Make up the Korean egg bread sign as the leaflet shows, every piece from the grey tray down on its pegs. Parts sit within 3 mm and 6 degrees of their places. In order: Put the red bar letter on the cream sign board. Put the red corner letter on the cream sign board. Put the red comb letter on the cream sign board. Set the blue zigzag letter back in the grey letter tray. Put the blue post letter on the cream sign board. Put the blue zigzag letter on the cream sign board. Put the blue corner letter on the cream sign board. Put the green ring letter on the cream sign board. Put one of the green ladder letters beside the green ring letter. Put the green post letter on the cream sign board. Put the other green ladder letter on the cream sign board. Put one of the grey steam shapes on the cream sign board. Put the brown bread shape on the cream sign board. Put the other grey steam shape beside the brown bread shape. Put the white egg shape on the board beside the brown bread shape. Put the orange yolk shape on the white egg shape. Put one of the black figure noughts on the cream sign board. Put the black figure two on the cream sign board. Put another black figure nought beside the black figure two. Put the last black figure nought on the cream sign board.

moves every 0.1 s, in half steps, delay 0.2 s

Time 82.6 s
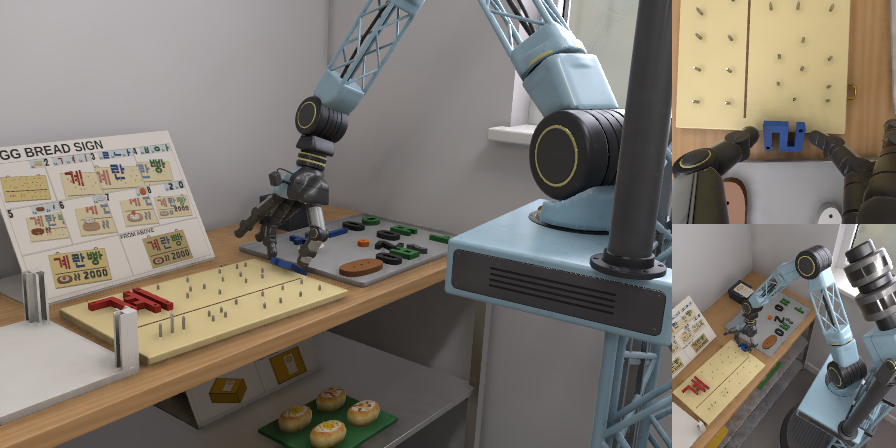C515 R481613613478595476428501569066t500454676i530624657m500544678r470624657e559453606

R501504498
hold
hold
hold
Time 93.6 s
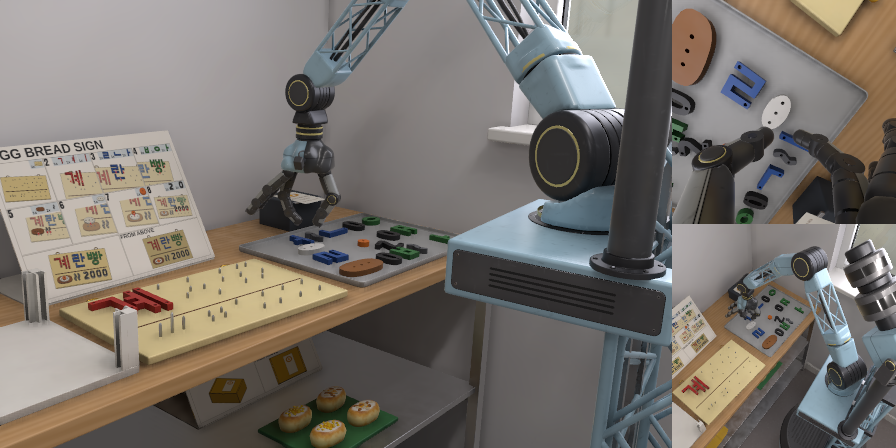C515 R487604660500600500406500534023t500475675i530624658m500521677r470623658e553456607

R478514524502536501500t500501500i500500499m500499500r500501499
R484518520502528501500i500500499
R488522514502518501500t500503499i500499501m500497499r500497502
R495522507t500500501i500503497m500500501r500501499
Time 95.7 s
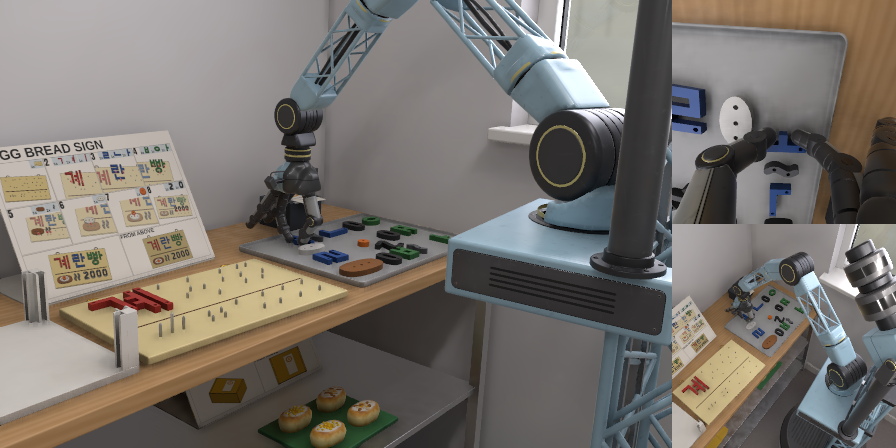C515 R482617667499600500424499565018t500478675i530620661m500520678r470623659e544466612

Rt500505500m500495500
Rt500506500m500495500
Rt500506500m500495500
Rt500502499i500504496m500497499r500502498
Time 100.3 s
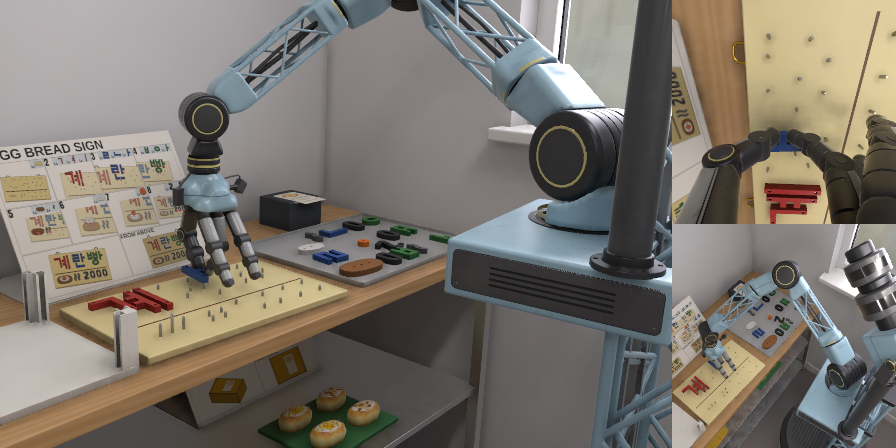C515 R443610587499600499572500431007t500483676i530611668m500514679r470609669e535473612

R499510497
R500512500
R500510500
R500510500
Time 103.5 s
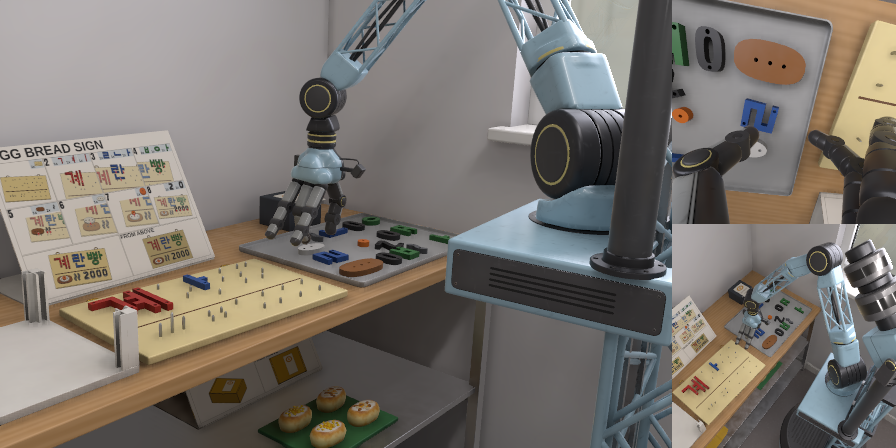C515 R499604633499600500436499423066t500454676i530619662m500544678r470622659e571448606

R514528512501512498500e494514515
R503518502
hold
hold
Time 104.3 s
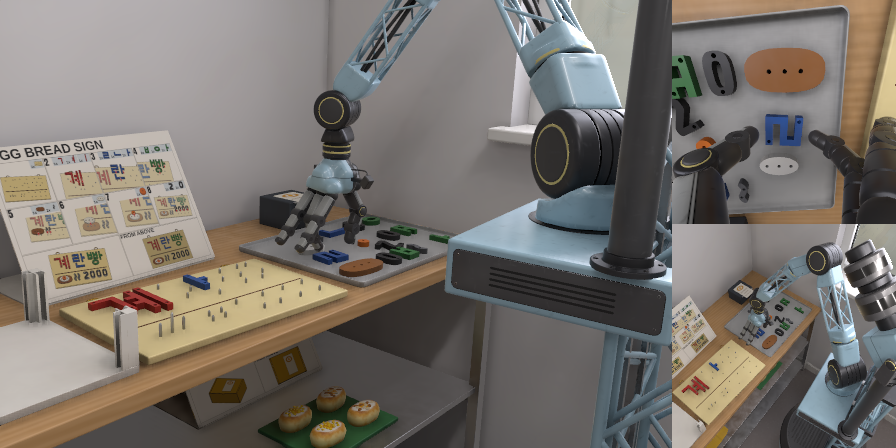C515 R505610638500600500425500433066t500454676i530619662m500544678r470622659e570450609

R498522499501500503500
R500530500
R503530499
R501526498
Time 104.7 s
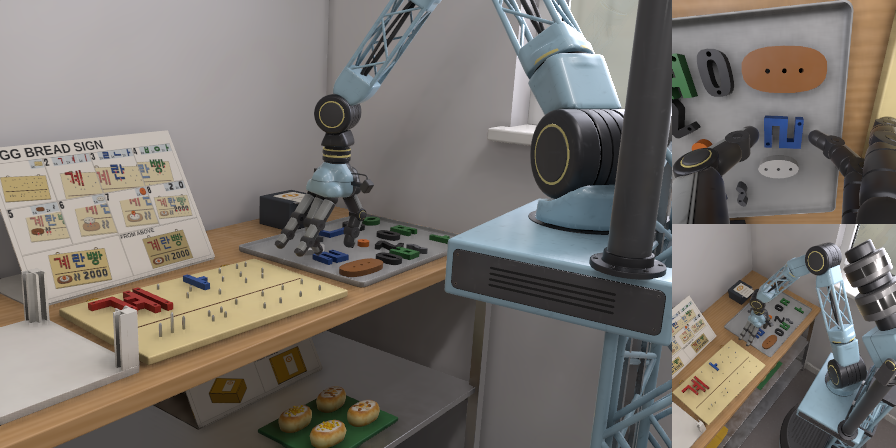C515 R504613638499600500425499433066t500454676i530619662m500544678r470622659e569452610

R498520499
R500510500
hold
hold
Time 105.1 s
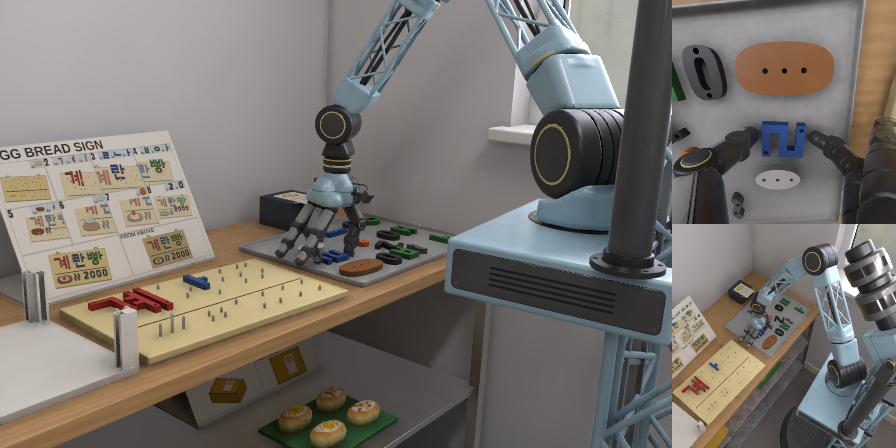C515 R504617637499600500426499433067t500454676i530619662m500544678r470622659e567454612

Rt500504500m500496500r500503497
Rt500505500m500495500
hold
Rt500505500m500495500
Rt500505500m500495500
Rt500505500m500495500
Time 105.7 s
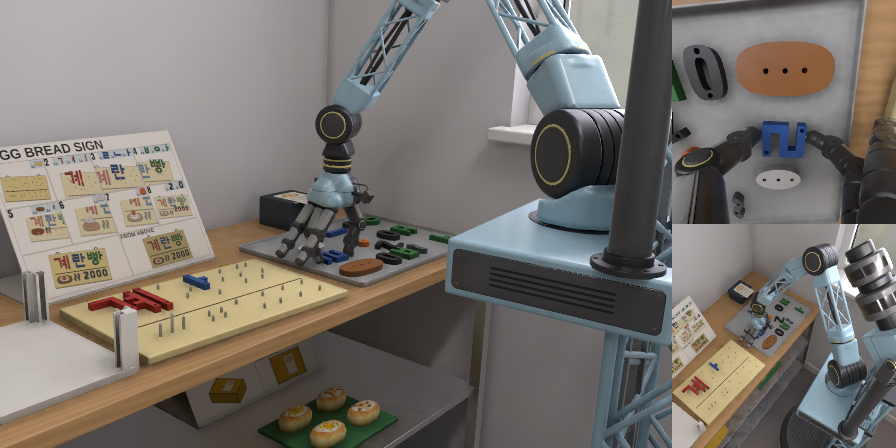C515 R504617637499600500426499433060t500457676i530619662m500540678r470621660e567454611

Rt500502500m500497500r500503497
Rt500504499i500503498m500495499r500500499
Ri500500499r500498502
Ri500498501m500494499r500497502
R501494498i500496503r500498501
R501474498i500493505r500499501
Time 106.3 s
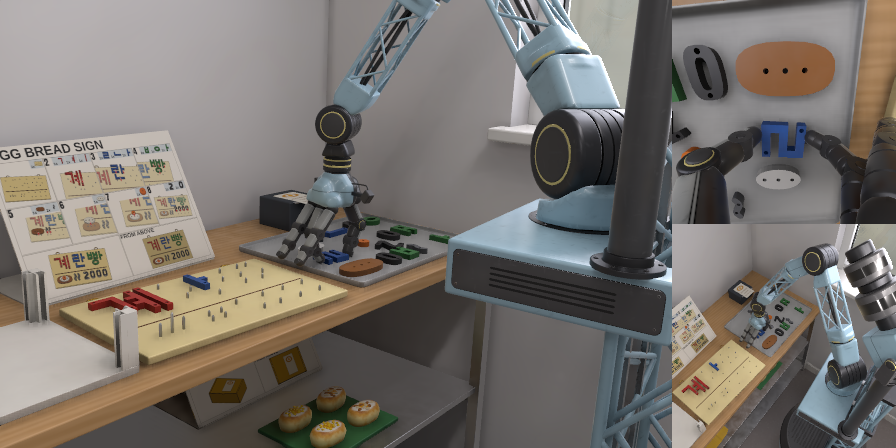C515 R504617638499600500426500433057t500458676i530619662m500538678r470617663e567454611

R491450492500494500500t500504500i500492506
R473432479500482500500
R448438456498466499500i500495503m500496500
R421456435498448499500
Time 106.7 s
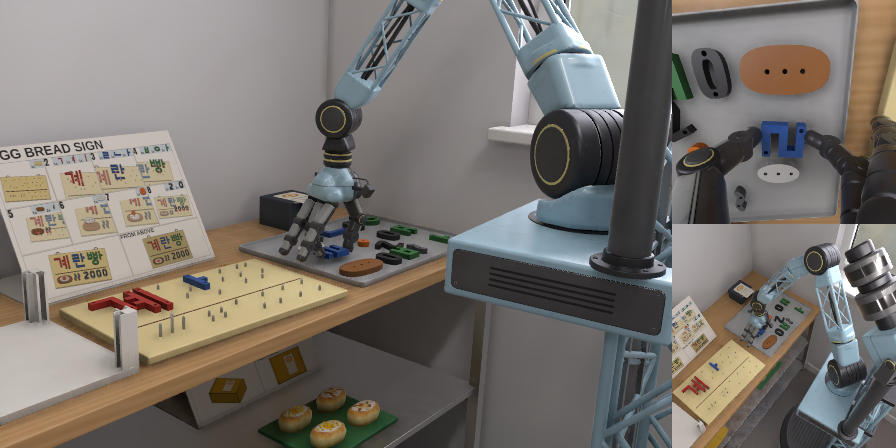C515 R503611636499600500427499431056t500458676i530612667m500538678r470614666e570449608

R403478418500436500500
R394492411500432500500
R394498411500432500500
R394502411499432502500
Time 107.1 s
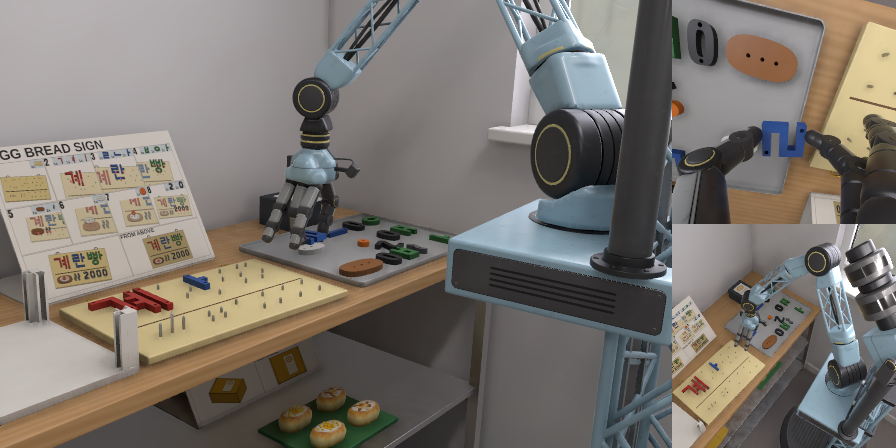C515 R488603623499600500457500410056t500459676i530608669m500539678r470616665e564450605

R394502411499432502500e440540512
R396500411499432502500e436544512
R395500413502432501500e432546506
R395500413501432503500e427548503
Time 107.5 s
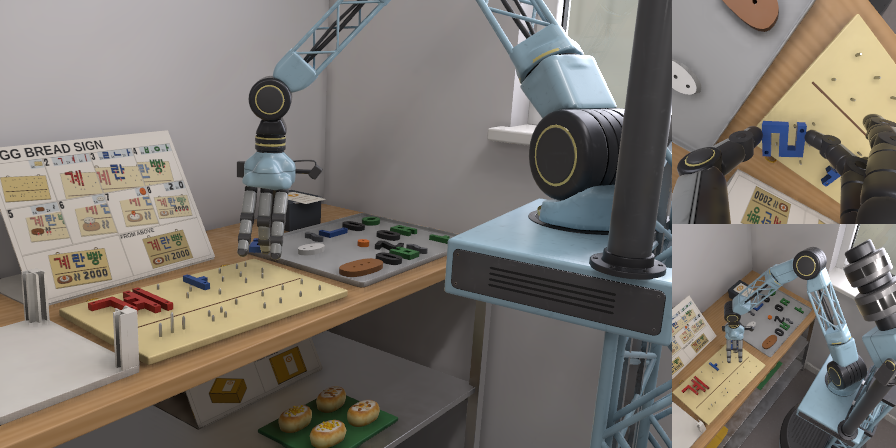C515 R466603606500600499504499400056t500459676i530608669m500539678r470616665e551457607

R400502413501434503500e425550499
R405504419499438502500e427550496
R417510430500446500500e432550492
R432520443502456501500e440548492
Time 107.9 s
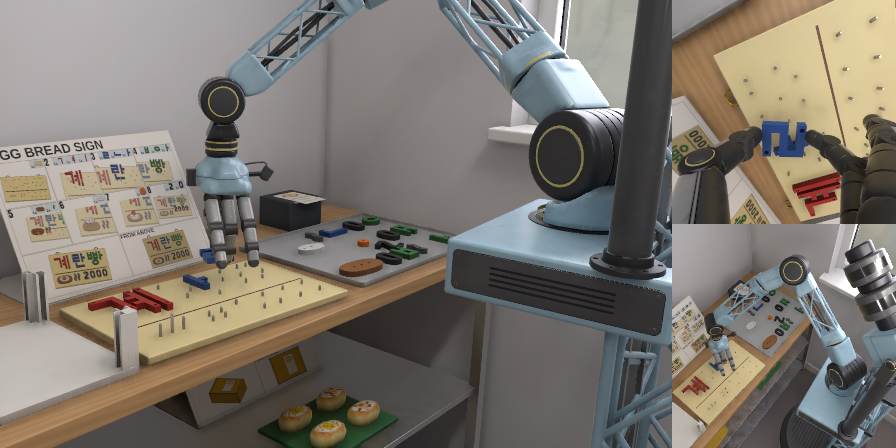C515 R446603588499600499549500413056t500459676i530608669m500539678r470616665e536467607

R453526460501470503500
R474530477501484503500
R491524492499494502500
R498512499
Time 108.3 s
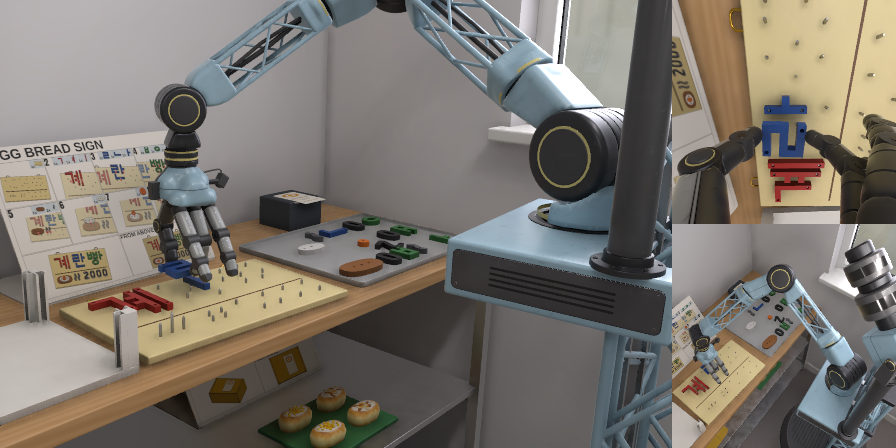C515 R433607578500600499571500430056t500459676i530608669m500539678r470616665e526476606

hold
hold
R500500500502500501500
hold
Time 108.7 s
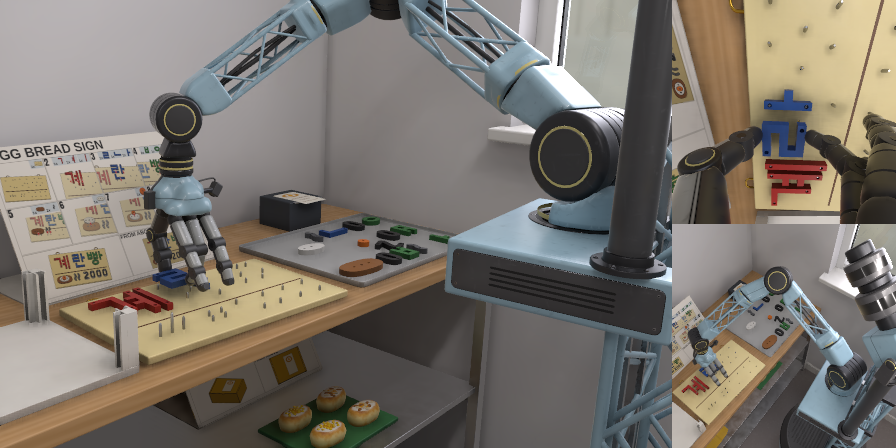C515 R432609577499600499572500431056t500459676i530608669m500539678r470616665e525477607

hold
R502504501497500501500
R502508504496500502500
R502510504m500494499r500499500
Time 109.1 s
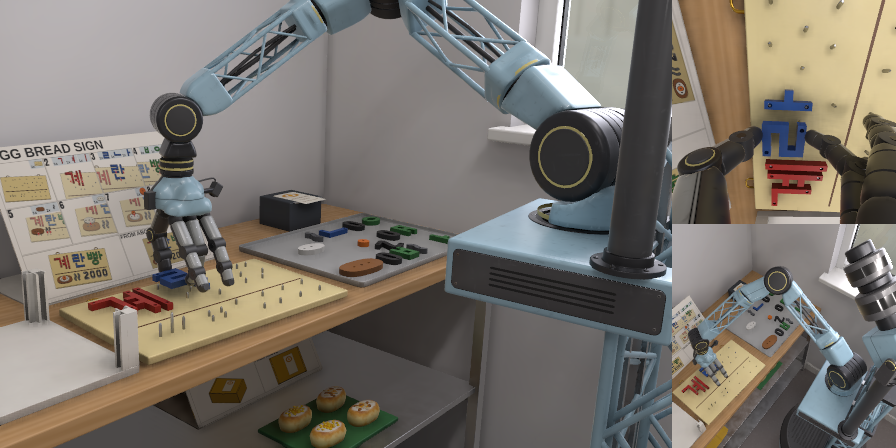C515 R432610577499600500573501431056t500459676i530608669m500539678r470616665e526477607

R502510501
R501512498
R500512500
R500510500
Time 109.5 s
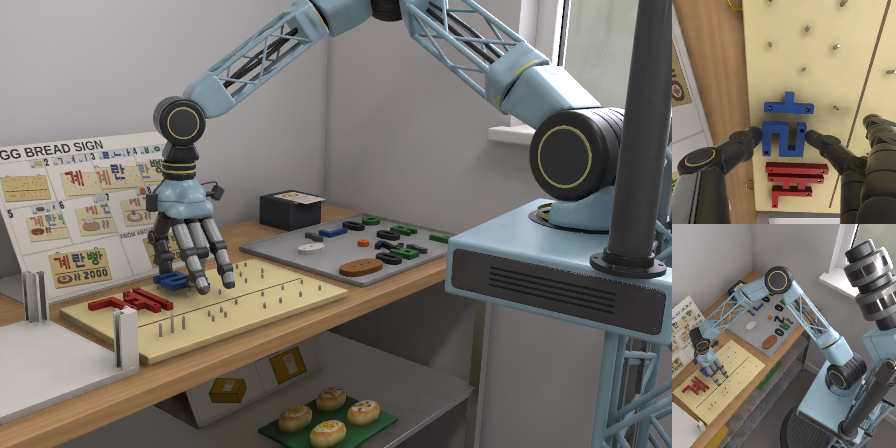C515 R433612578498600498573500431056t500459676i530608669m500538678r470610669e526478608

R500508500
hold
hold
hold
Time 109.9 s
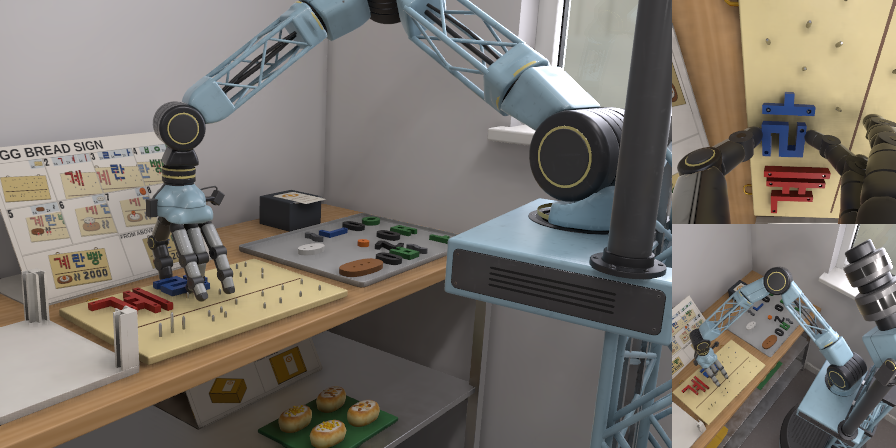C515 R433614578498600498573500431056t500459676i530608669m500538678r470609669e525479608

Rt500502499m500496499r500505496
R500498500t500501500m500499500r500502499
Rt500499500m500501500r500501500
hold
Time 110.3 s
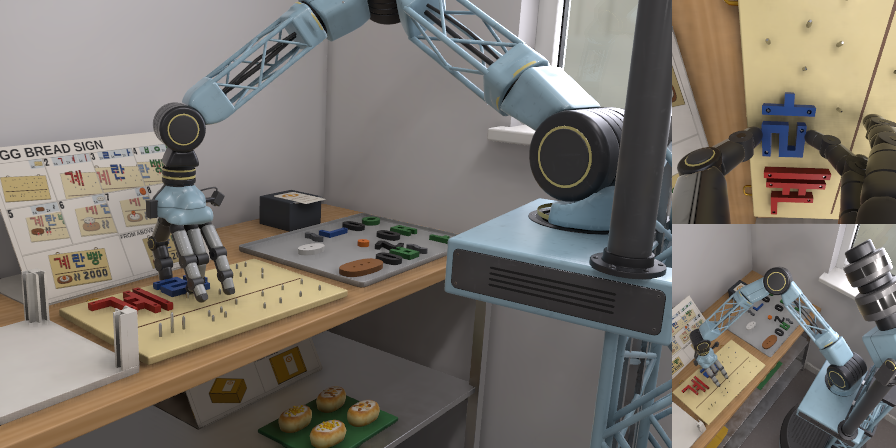C515 R433614578498600498573500431057t500459676i530608669m500539678r470609670e525479608

Rt500499500m500501500
R500496500t500499500m500501500
R500490500t500496500m500503500
R500480500i500503498m500504500r500504497
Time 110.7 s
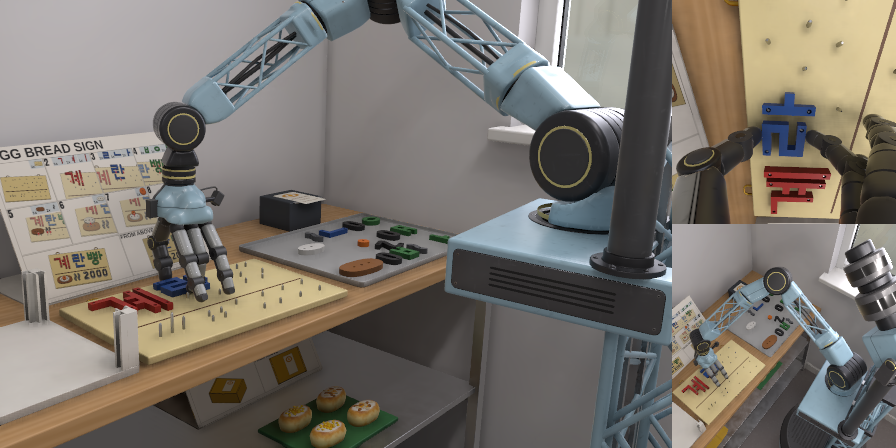C515 R433613578498600498573500431059t500458676i530608669m500540678r470608670e525479608

R502472501i500510493r500508494
R500468500i500512492r500506495
R501478498i500511492r500512491
Ri500508494r500511491
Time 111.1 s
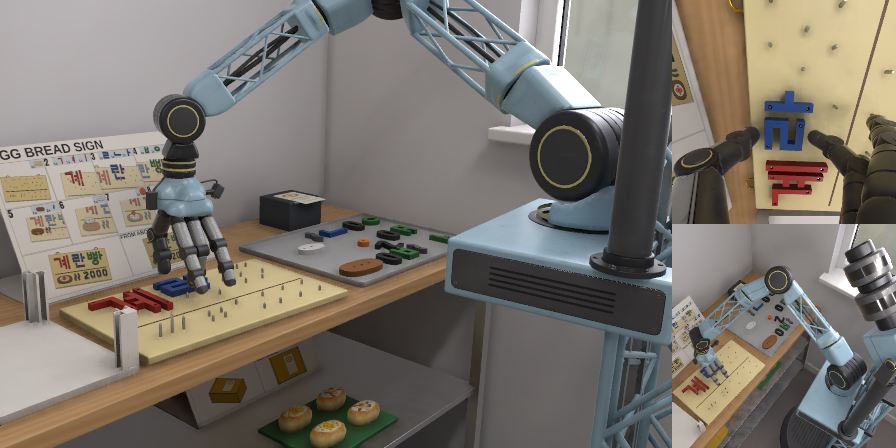C515 R433608578498600498572500431066t500454676i530616664m500543678r470611668e527476607

Ri500505496r500509493
Ri500503497
Rr500505496
R501492503t500504500m500496500r500505495
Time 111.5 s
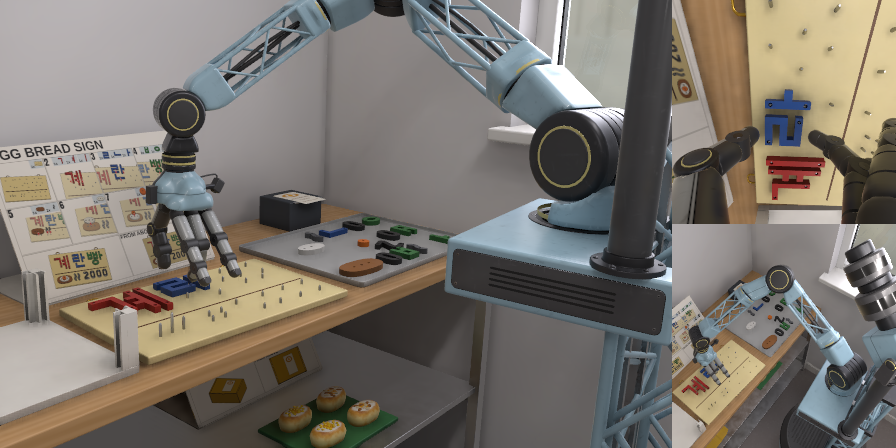C515 R433607578498600498573500431066t500454676i530624658m500544678r470619662e527475607

R504476505t500507500i500503497m500493500
R520470521t500510500m500490500
R544478542t500512500m500489500
R567492568t500512500m500488500e565482536
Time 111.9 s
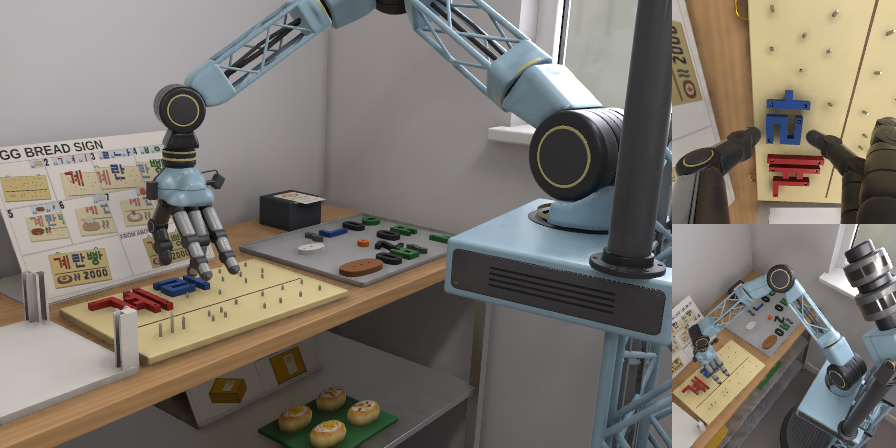C515 R434604579498600498573500431055t500460676i530620661m500538678r470620661e530473607

R580498585498502499500t500513500m500488500
R589500593t500505500m500496500
R592500596t500505499i500502498m500494498r500503497
R592500596501500498500t500502500i500504496m500498500r500505495
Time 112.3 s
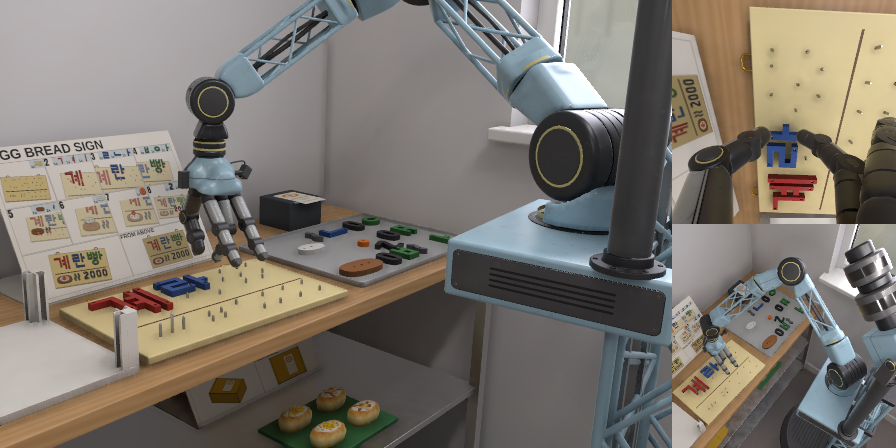C515 R451603597498600498572500431029t500472676i530620661m500525678r470619662e544469614

R590500599501502498500t500505500m500495500e583486531
R586500601t500503499i500504496m500498499r500505495e582494533
R582500606501502498500t500501500i500505495m500499500r500506494e579498530
R578500608t500501500m500499500e574502527
